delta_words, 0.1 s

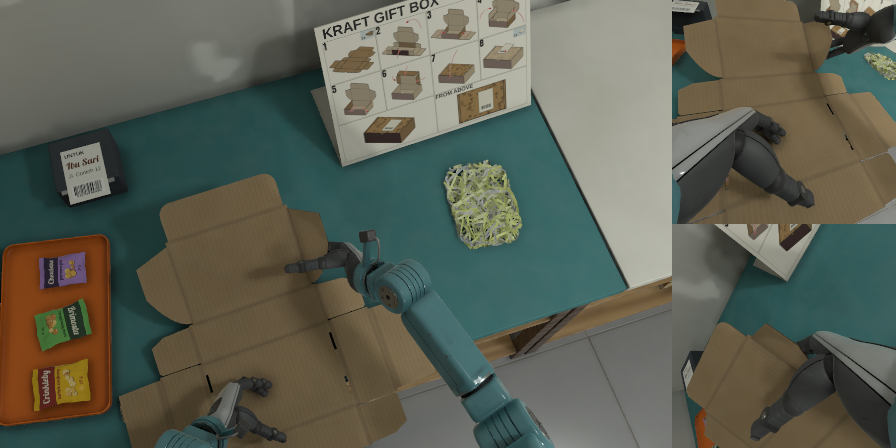R -61 1228 438, -97 22 7, 22 77 60, 96, tips 15 -12 123, 21 101 125, 4 107 126. L -110 1298 185, 71 70 -4, 32 -38 -87, 86, tips 15 5 125, 21 -98 126, 5 -92 125. Base. Camera 1338, 0 93 38, 100 0 0

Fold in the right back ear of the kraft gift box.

R right 10 up 32 near 37 tipaway 10 ccw 10 tipright 2t500500500i499493502m500501500 L right 2 down 15 near 5 tipnear 3 open 10t500500500i500500500m491477498 B500500500
